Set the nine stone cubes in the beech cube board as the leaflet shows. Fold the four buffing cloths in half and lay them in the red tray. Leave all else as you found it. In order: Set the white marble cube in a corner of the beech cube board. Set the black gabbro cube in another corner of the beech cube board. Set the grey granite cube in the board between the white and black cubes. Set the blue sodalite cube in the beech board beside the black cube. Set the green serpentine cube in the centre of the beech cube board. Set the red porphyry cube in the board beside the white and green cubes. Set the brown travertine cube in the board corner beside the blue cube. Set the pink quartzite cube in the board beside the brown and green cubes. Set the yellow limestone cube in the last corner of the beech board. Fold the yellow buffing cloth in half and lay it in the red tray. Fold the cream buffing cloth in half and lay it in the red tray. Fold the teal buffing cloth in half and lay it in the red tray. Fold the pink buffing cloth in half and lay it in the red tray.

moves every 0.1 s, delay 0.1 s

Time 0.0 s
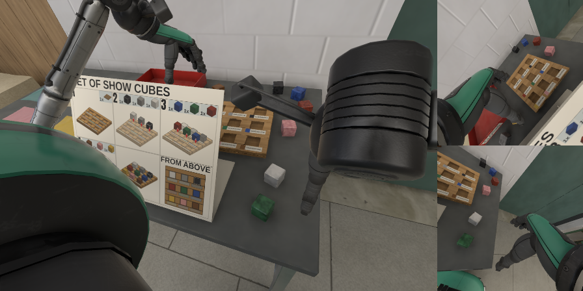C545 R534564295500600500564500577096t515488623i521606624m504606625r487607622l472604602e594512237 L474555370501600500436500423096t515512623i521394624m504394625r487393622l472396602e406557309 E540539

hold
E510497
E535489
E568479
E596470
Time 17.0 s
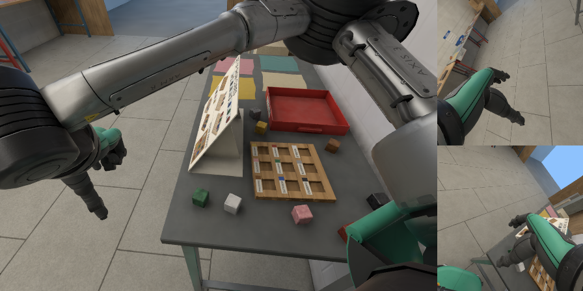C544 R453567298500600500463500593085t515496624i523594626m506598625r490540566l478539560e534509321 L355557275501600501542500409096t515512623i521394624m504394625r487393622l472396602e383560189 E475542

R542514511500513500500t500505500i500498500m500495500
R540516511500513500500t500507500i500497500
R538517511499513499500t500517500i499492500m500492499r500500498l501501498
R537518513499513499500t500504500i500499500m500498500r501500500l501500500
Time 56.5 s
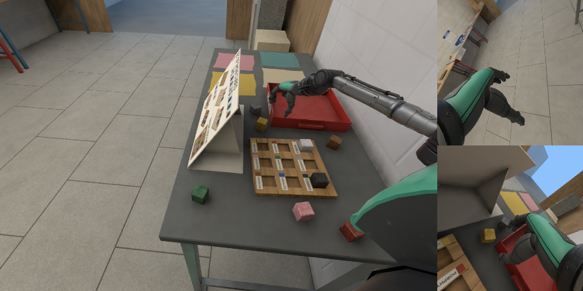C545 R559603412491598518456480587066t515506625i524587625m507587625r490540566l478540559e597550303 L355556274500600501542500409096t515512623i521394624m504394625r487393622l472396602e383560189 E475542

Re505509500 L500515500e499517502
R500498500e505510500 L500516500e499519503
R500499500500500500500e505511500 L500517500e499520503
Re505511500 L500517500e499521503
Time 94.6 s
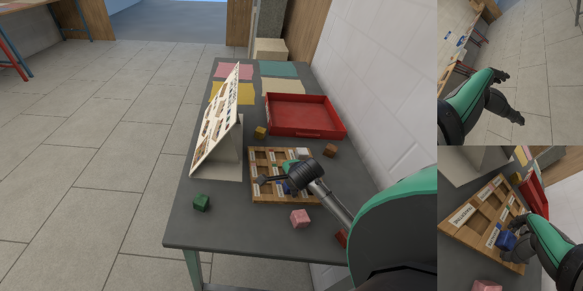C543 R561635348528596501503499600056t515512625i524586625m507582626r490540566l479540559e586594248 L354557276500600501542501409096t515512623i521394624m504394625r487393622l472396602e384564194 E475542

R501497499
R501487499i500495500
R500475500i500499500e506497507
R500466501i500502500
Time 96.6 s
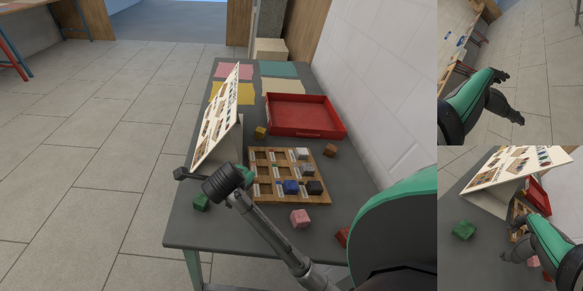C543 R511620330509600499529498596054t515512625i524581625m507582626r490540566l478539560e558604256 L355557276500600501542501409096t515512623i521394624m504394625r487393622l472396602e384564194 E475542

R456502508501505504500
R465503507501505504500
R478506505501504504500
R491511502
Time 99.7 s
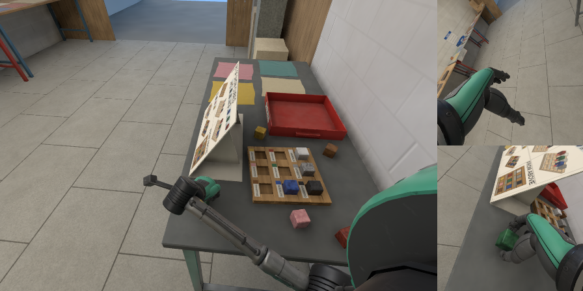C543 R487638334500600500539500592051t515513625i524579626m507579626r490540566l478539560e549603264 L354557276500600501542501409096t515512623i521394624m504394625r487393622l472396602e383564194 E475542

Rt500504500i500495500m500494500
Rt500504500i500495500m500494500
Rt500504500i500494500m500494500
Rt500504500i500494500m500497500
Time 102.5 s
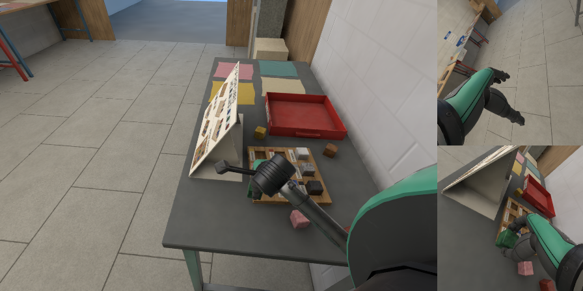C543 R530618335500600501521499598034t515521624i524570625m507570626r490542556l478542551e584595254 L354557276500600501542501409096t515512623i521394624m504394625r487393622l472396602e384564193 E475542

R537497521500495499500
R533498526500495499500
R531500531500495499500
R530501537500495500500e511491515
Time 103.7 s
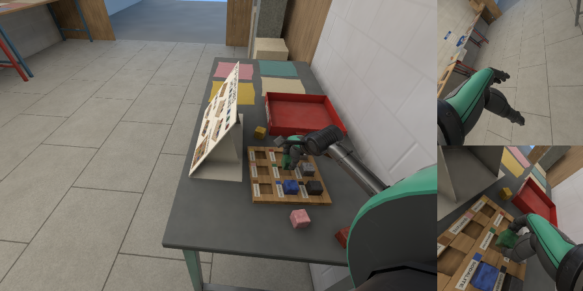C543 R562627368501600501502499600034t515521624i524570625m507570626r490542556l478542551e596585265 L354557276500600501542501409096t515512623i521394624m504394625r487393622l472396602e383564193 E475542

R500507499
hold
hold
hold
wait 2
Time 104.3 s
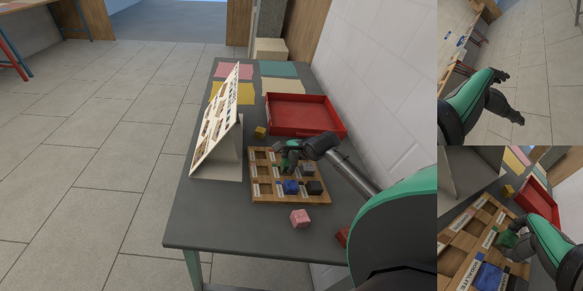C543 R562630367501600502502498600034t515521624i524570625m507570626r490542556l478542551e595586264 L354557276500600501542501409096t515512623i521394624m504394625r487393622l472396602e383564193 E475542

R500499500500500501500
hold
hold
R499499500
R498500500500500499500
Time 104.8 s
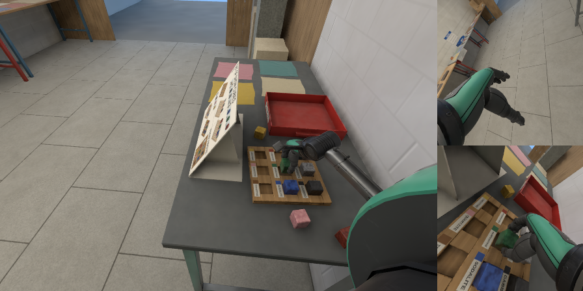C543 R562630367500600502502498600034t515521624i524570625m507570626r490542556l478542551e595586264 L354557276500600501542501409096t515512623i521394624m504394625r487393622l472396602e383564193 E475542

R498501500
R498501500501501499500
R499502500
R499503499
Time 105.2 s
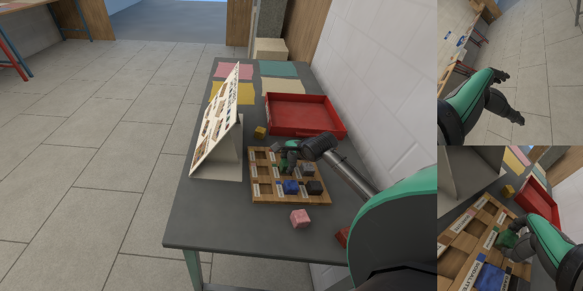C543 R561631368501600502503498600034t515521624i524570625m507570626r490542556l478542551e595586264 L354557276500600501542501409096t515512623i521394624m504394625r487393622l472396602e383564193 E475542

R500505499
R500506500
R500505500
R500503500
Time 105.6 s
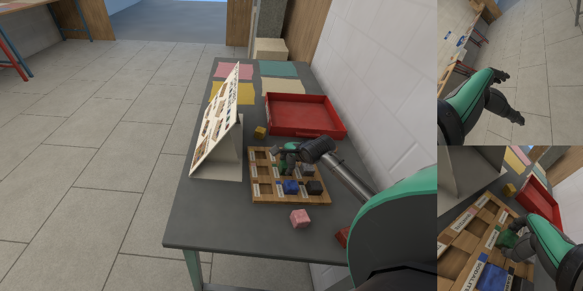C543 R561633368502600503503497600034t515521624i524570625m507570626r490542556l478542551e594587263 L354557276500600501542501409096t515512623i521394624m504394625r487393622l472396602e383564193 E475542

R500502500
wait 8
Rt501516496i499492498m499491497
Rt500502500i500499500m500499500
Rt500499500i500501500m500501500
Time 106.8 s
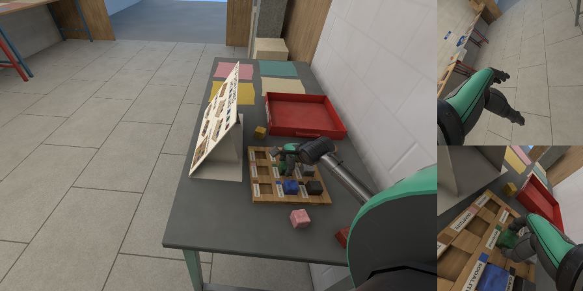C543 R561634368502600502503497600034t515520624i524570625m507570626r490542556l478542551e594587263 L354557276500600501542501409096t515512623i521394624m504394625r487393622l472396602e383564193 E475542

Rt500499500i500502500m500502500
Rt500499500i500502500m500502500
Rt500498500i500503500m500503500
Rt500494500i500507500m500508500r500498502l500499501
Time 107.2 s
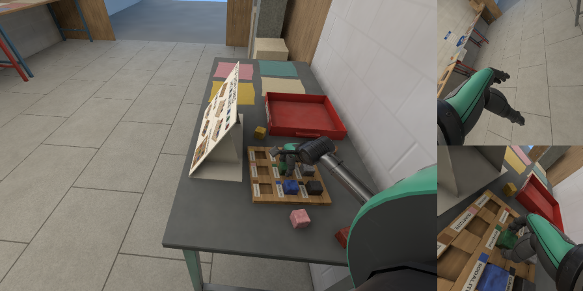C543 R561634368502600503503497600039t515518624i524572625m507572626r490542556l478542551e594587264 L354557276500600501542501409096t515512623i521394624m504394625r487393622l472396602e383564194 E475542

Rt500494500i500509500m500509500r500498506l501498505
Rt500496500l500499504
Rt500499500m500503499l501499506
Rr500500502
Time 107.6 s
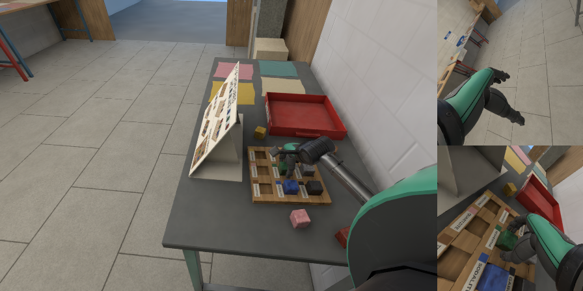C543 R561634368502600503503497600054t515512625i524581625m507581626r490540561l478540555e594587263 L354557276500600501542501409096t515512623i521394624m504394625r487393622l472396602e383564193 E475542

Rr500500502l501499504
Rr500500502l500500502
Rr500500502
Rr500500502
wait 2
R500492500
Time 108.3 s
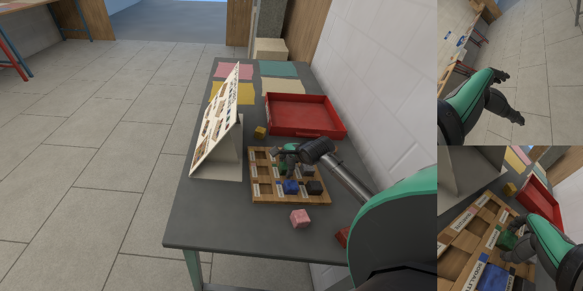C543 R561634368502600502503497600055t515512624i524581625m507582625r490540565l478539559e594587264 L354557276500600501542501409096t515512623i521394624m504394625r487393622l472396602e383564194 E475542

R500484500
R500476500
R500472500
R500476500
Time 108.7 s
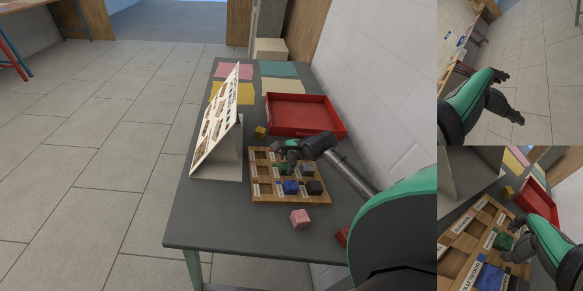C543 R561628368502600503503497600055t515512624i524581625m507582625r490540566l478539559e595586264 L354557276500600501542501409096t515512623i521394624m504394625r487393622l472396602e383564194 E475542

R500484500
R500492500
hold
hold
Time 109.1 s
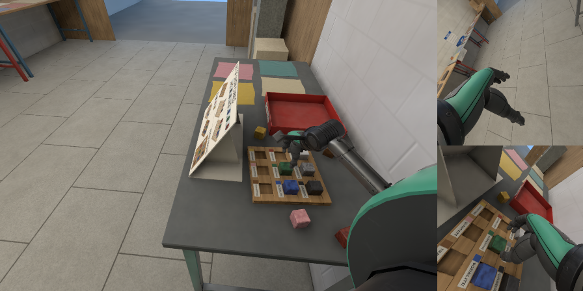C543 R561621367502600503503497600055t515512624i524581625m507582625r490540566l478539559e596585265 L354557276500600501542501409096t515512623i521394624m504394625r487393622l472396602e383564194 E475542

hold
Re496504499
R500499500e484514496
Re474521495
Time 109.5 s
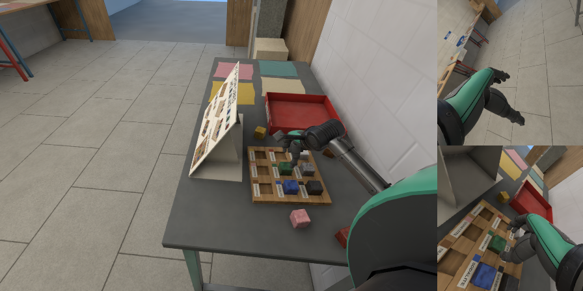C543 R561621367502600503503497600055t515512624i524581625m507582625r490540566l478539559e596585265 L354557276500600501542501409096t515512623i521394624m504394625r487393622l472396602e383564194 E475542

R499499501e469522495
Re468521496
Re467518497
R499500500e474513498
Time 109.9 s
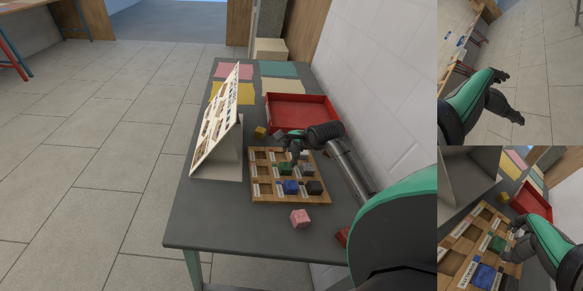C543 R561621368502600502503497600055t515512624i524581625m507582625r490540566l478539559e583594263 L354557276500600501542501409096t515512623i521394624m504394625r487393622l472396602e384564194 E475542

R500499500500500500500e487506500
hold
hold
hold
R507500487500498500500t500495500i500505500m500505500
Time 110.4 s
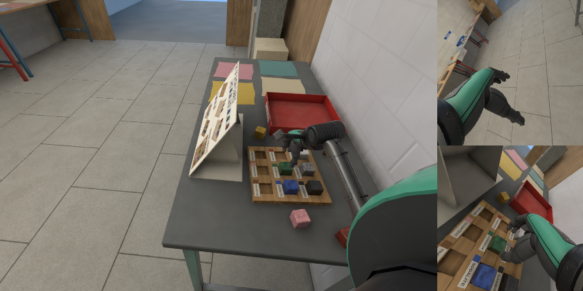C543 R561620367501600502503498600055t515512624i524581625m507582625r490540566l478539559e576598263 L355557276500600501542501409096t515512623i521394624m504394625r487393622l472396602e383564194 E475542

R514500472500497501500
R520500460500497501500
R524500454499496500500
R525500454499495500500
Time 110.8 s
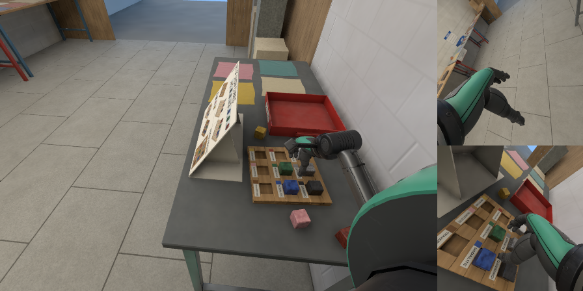C543 R567620357501600503499497600063t515508625i524586625m507586625r490540566l478539559e580597251 L355557276500600501542500409096t515512623i521394624m504394625r487393622l472396602e383564193 E475542

R524500457499495501500
R522501459499495501500
R520501462499495500500
R519501465499496500500e511476463
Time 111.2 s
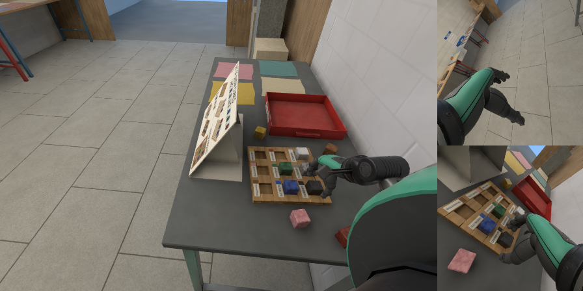C543 R576620340501600502493498600064t515507624i524586625m507587625r490540566l478539559e583592231 L354557276500600501542501409096t515512623i521394624m504394625r487393622l472396602e383564194 E475542

R518501467499496501500e513473466
R516500470499495501500
R514501474499495500500
R512501477499495500500
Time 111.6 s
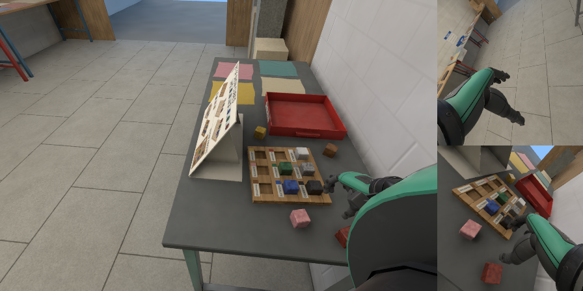C543 R585621323500600502485498599064t515507624i524586625m507587625r490540566l478539559e586582216 L354557276500600501542501409096t515512623i521394624m504394625r487393622l472396602e383564194 E475542

R511501479499495501500
R510501482499496501500e493493487
R509501485499496500500e493496490
R507501488499495500500e497495493
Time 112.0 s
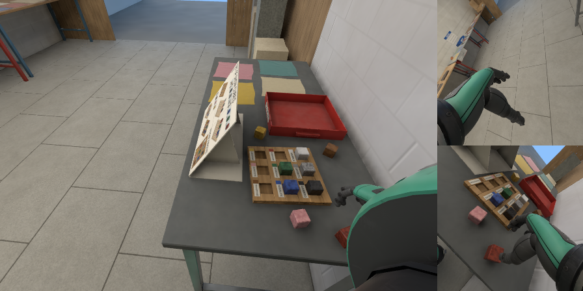C543 R590621314500600501478499598064t515507624i524586625m507587625r490540566l478539559e585577208 L354557276500600501542501409096t515512623i521394624m504394625r487393622l472396602e383564194 E475542

R505502490500495501500e500494494
R504502493500496501500
R502503496499496500500
R501506499499497500500
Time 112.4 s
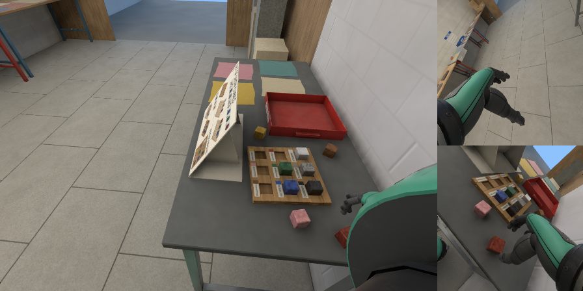C543 R592622310500600501472499596064t515507624i524586625m507587625r490540566l478539559e584574205 L354557276500600501542501409096t515512623i521394624m504394625r487393622l472396602e383564194 E475542

R500511500
R499508500
hold
hold
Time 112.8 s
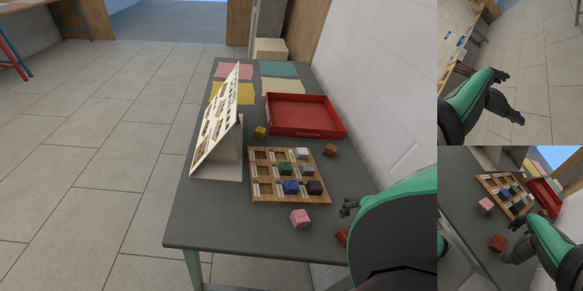C543 R593625309500600500469500595064t515507624i524586625m507587625r490540566l478539559e584575206 L354557276500600501542501409096t515512623i521394624m504394625r487393622l472396602e383564194 E475542

hold
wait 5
R500507500
R500515500
R499521499
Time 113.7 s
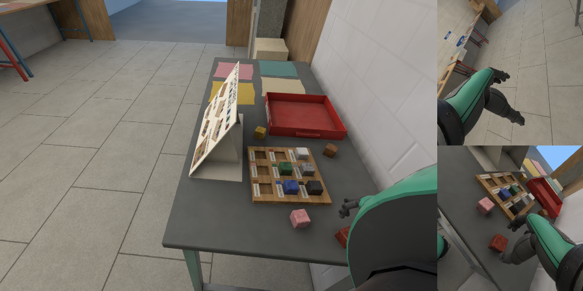C543 R593626309500600500469500595064t515507624i524586625m507587625r490540566l478539559e584575206 L354557276500600501542501409096t515512623i521394624m504394625r487393622l472396602e383564194 E475542

R498524499
R498521499
R499514500
R500507500
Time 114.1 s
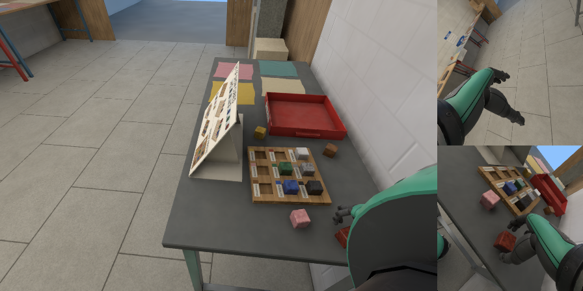C543 R592636309500600500469500595064t515507624i524586625m507587625r490540566l478539559e582577206 L354557276500600501542501409096t515512623i521394624m504394625r487393622l472396602e383564194 E475542

hold
hold
hold
Rt500505500i500495500m500495500
hold
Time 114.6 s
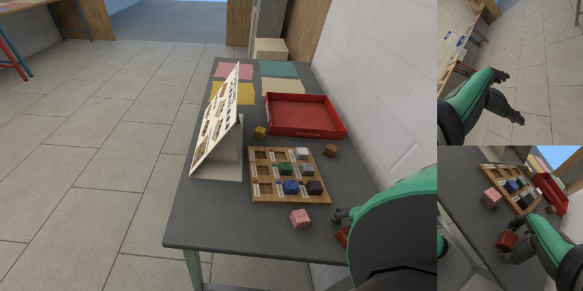C543 R592638309500600500470500595064t515507625i524586625m507586625r490540566l478539559e582578207 L354557276500600501542501409096t515512623i521394624m504394625r487393622l472396602e383564194 E475542

Rt500505500i500495500m500495500
Rt500504500i500495500m500495500
Rt500504500i500495500m500495500
Rt500504500i500495500m500495500
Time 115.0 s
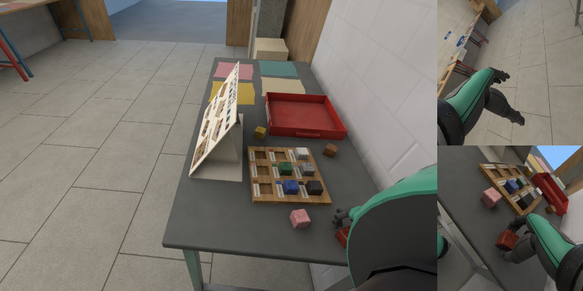C543 R592638309500600500470500595051t515513625i524579626m507580625r490540566l478539559e582578207 L354557276500600501542501409096t515512623i521394624m504394625r487393622l472396602e383564194 E475542

Rt500504500i500495500m500495500
Rt500504500i500495500m500495500
Rt500504500i500494500m500495500
Rt500499500i500494500m500495500
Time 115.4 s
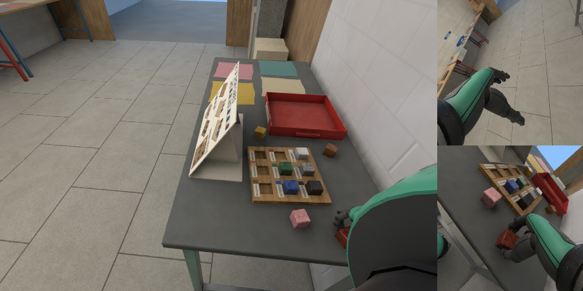C543 R592638309500600500470500595041t515517625i524573626m507573625r490540566l478539559e582578207 L354557276500600501542501409096t515512623i521394624m504394625r487393622l472396602e383564194 E475542

Ri500494500m500495500
Ri500499500m500495500
Rm500495500
Rt501513499i499494499m499497499r500500499l501500499
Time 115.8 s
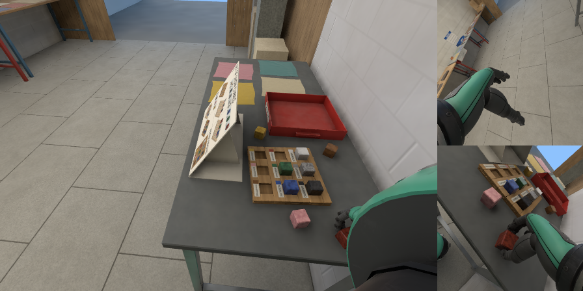C543 R592638309500600500470500595038t515515625i524569626m507568625r490540566l478539559e582578207 L354557276500600501542501409096t515512623i521394624m504394625r487393622l472396602e383564193 E475542

Rt502524495i498488497m499493497r500500497l501500497
Rt502532492i498485496m499489495
Rr500500497l501500497
Rt503531492i498483495m500486495r500500497l501500498
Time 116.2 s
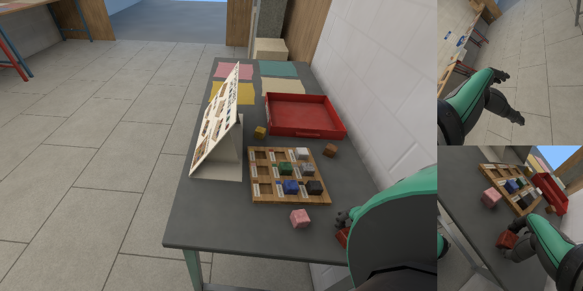C543 R592638309500600500470500595034t515518624i524568626m506568625r490540563l479539557e582578207 L354557276500600501542501409096t515512623i521394624m504394625r487393622l472396602e383564194 E475542

Rl500500498
Rt503531491r500501497l500500498
hold
R500492500r500501497l500501498
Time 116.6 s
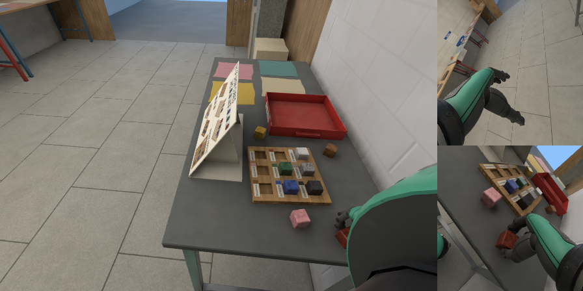C543 R592638309500600500470500595034t514518625i524567626m507567625r490540560l479539554e582578207 L354557276500600501542501409096t515512623i521394624m504394625r487393622l472396602e383564194 E475542

R500479500
R500470501
R499467502500501500500r500501499l500501498
R496470512500503500500
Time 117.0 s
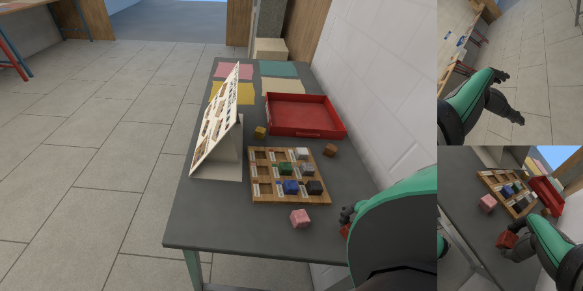C543 R592628309500600500470500595034t514518625i524567626m507568625r490541557l478540552e583576206 L354557276500600501542501409096t515512623i521394624m504394625r487393622l472396602e383564194 E475542

R491476529500504499500
R487483542500505499500r500501499l500501500
R485489547500505500500
R485494546500505500500
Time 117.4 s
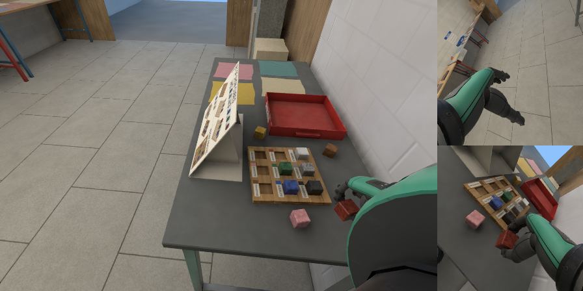C543 R588619322500600500476500597034t514518624i524567626m507568625r490542556l478542551e589579214 L354557276500600501542501409096t515512623i521394624m504394625r487393622l472396602e383564194 E475542

R486496544500505500500
R486497542501505500500
R485498542501505500500
R485498542501505499500
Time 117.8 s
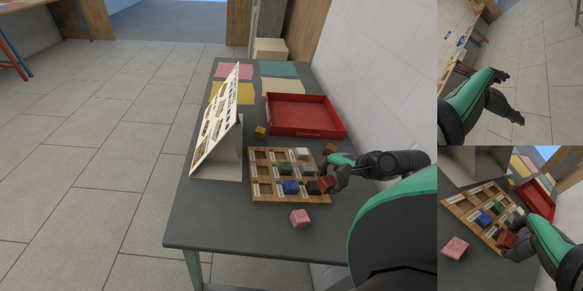C543 R581618342499600500483500599034t514518624i524567626m507568625r490543556l478542551e594585234 L354557276500600501542501409096t515512623i521394624m504394625r487393622l472396602e383564194 E475542

R485498543500505499500
R485499543500505500500
R484499542501505500500
R483499542501505500500
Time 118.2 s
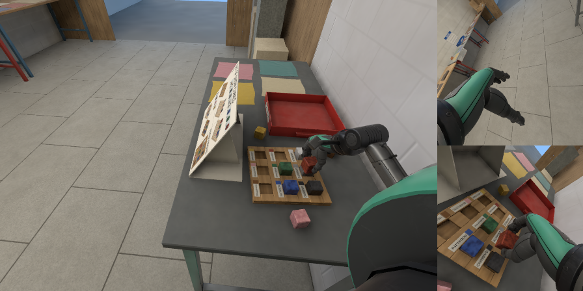C543 R574618360499600499490501600034t514518624i524567626m507568625r490543556l478542551e594588254 L354557276500600501542501409096t515512623i521394624m504394625r487393622l472396602e383564193 E475542

R481499543501505500500t504530491m499486494
R480500544501505500500
R478503545501505500500
R481510537501504500500
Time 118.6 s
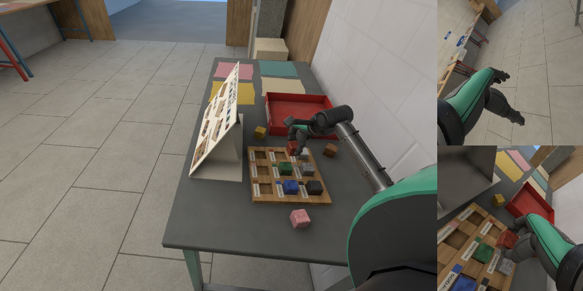C543 R567618377499600499497501600034t515518624i524567626m507567625r490543556l478542551e590588273 L354557276500600501542501409096t515512623i521394624m504394625r487393622l472396602e383564193 E475542

R488520521501503500500
R494525507501502500500
R498523500
R499516499
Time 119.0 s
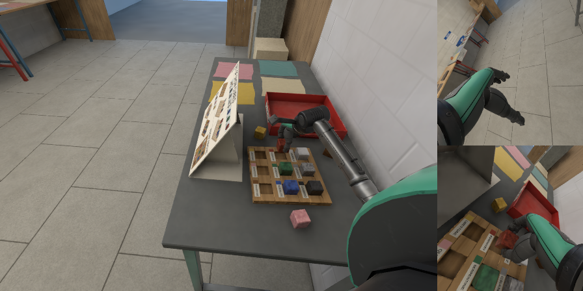C543 R562625388499600499502501600034t515518624i524567626m507567625r490543556l478542551e583588282 L355557276500600501542500409096t515512623i521394624m504394625r487393622l472396602e384564193 E475542

R499508499
hold
R500499500
hold
hold
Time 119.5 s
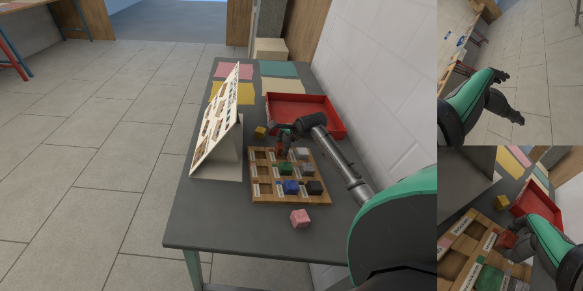C543 R562630388499600500502500600034t515518624i524567626m507567625r490543556l478542551e582589281 L354557276500600501542501409096t515512623i521394624m504394625r487393622l472396602e383564193 E475542

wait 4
R500500499500500501500
R501502498501500502500
R501503498501500502500
R501502498501501502500
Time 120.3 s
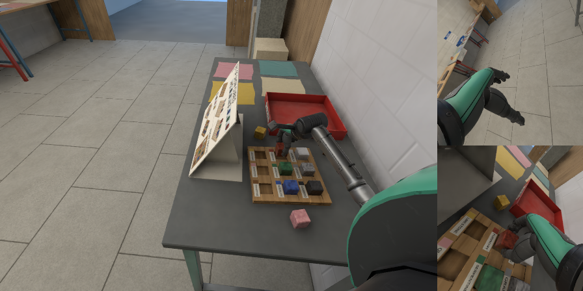C543 R562630388498600500502500600034t515518624i524567626m507567625r490543556l478542551e582590281 L354557276500600501542501409096t515512623i521394624m504394625r487393622l472396602e383564193 E475542

R501503498
R500504499
R500505500
R500506500
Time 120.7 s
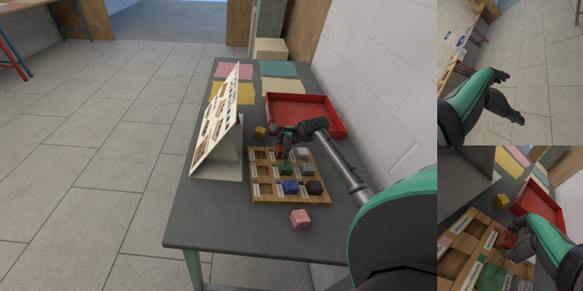C543 R562632387496600501503499600034t515518624i524567626m507567625r490543556l478542551e582590279 L354557276500600501542501409096t515512623i521394624m504394625r487393622l472396602e383564193 E475542

R500505500
R500503500
R500501500
hold
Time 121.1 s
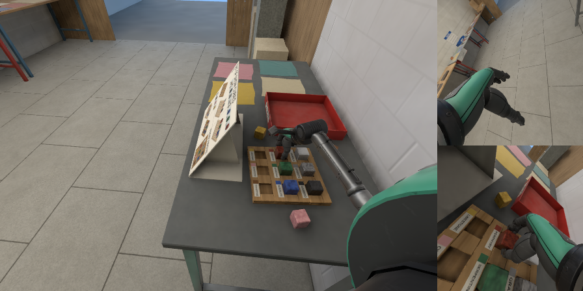C543 R562635387496600501503499600034t515518624i524567626m507567625r490543556l478542551e581591279 L354557276500600501542501409096t515512623i521394624m504394625r487393622l472396602e383564193 E475542

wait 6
Rt502525494i498487496m499489496
Rt501510499i499495499m500496499
Rt500499500i500501500m500501500
Rt500499500i500501500
Rt500499500i500502500m500502500
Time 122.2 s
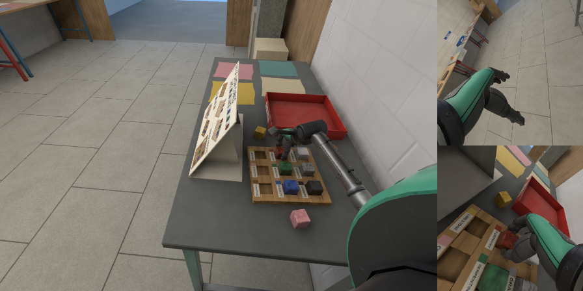C543 R562635387496600501503499600036t515517625i524568626m507568625r490543556l478542551e581591279 L354557276500600501542501409096t515512623i521394624m504394625r487393622l472396602e383564193 E475542

Rt500499500i500502500m500502500
Rt500496500i500506500m500506500r500500501l500500501
Rt500493500i500512500m500511500r500500503l501498503
Rt500495500r500499503l501497504
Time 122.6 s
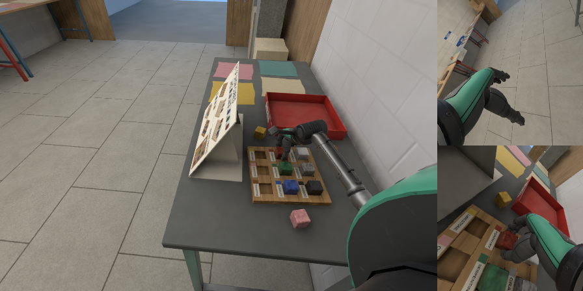C543 R562635387496600501503499600042t515514625i524571626m507572625r490543556l478542551e581591279 L354557276500600501542501409096t515512623i521394624m504394625r487393622l472396602e383564194 E475542

Rt501500500r500498506l500499504
Rl500500503
Rt500502500r500500504l500500503
Rr500500502
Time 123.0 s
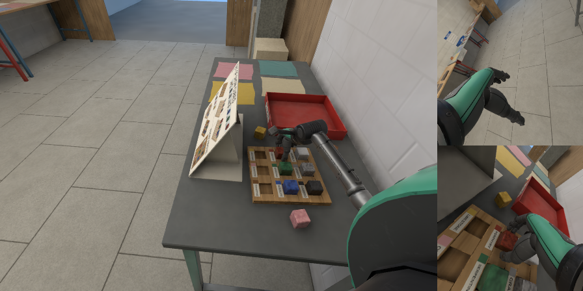C543 R562635387496600501503499600055t515511625i524581626m507581625r490541562l478540556e581591279 L354557276500600501542501409096t515512623i521394624m504394625r487393622l472396602e383564194 E475542

Rr500500502l500500502
hold
Rr500500502l501500501
hold
R500499500
R500491500l500499501
R500481500
